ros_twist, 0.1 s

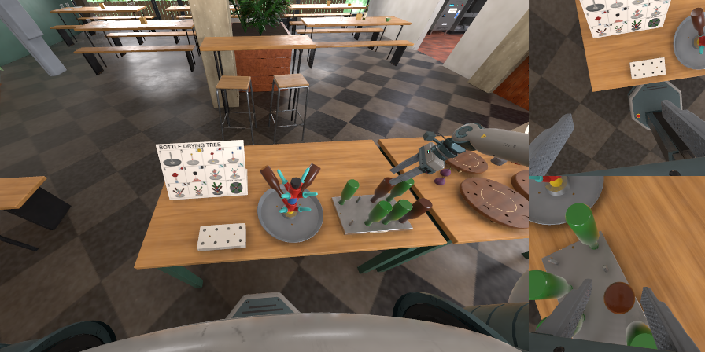R 580 -603 229, 16 37 -91, 82 -56 -8, 72. L 447 356 724, 0 0 -100, 0 -100 0, 128. Base. Camera 131 -7 819, 64 -4 -77, -7 -100 0

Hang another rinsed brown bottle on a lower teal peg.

right_twist: {linear: {x: -0.018, y: -0.038, z: -0.012}, angular: {x: -0.05, y: -0.14, z: 0.11}}
right_gripper: {position: 0.072}
left_twist: {linear: {x: 0.000, y: 0.000, z: 0.000}, angular: {x: 0.00, y: 0.00, z: 0.00}}
left_gripper: {position: 0.128}
cmd_vel: {linear: {x: 0.000, y: 0.000}, angular: {z: 0.00}}
